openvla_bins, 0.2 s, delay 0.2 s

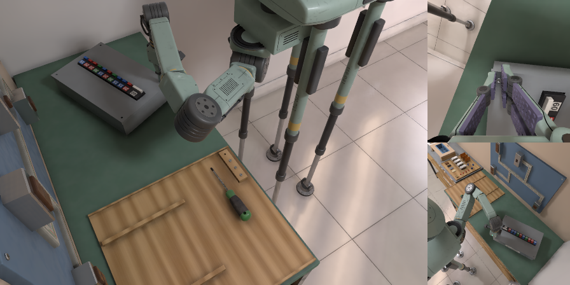R -164 -220 1203, 1 60 80, -53 68 -50, 8. Base. Camera 923, -1 -60 -80

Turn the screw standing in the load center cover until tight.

128 128 128 128 131 132 1 128 128 128
